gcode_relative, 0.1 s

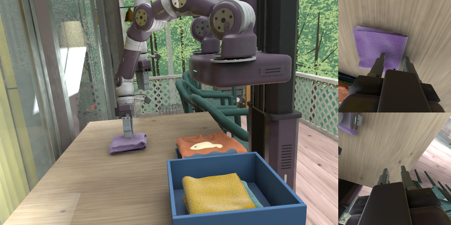R 340 -276 183, -1 1 -100, 57 -82 -1, 35. L 411 -66 28, 0 23 -97, -4 -97 -23, 52. Base. Camera 300 941 373, -6 -96 -26, -99 8 -8

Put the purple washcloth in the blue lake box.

T2 G91 G1 X0.3 Y-0.2 Z-1.1
